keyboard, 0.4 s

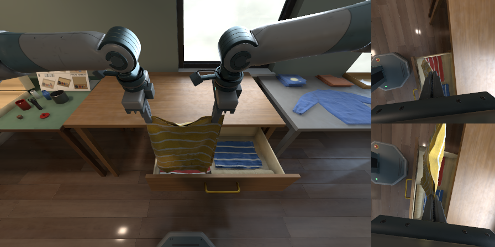R 108 353 374, 0 98 22, 0 -22 98, 3. L -137 354 374, 0 98 21, 0 -21 98, 3. Base. Head 0 45. Camera 1414, 0 71 70, 100 0 0

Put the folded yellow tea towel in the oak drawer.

R> f30 s9 k1 x1 L> f30 s9 k1 x2
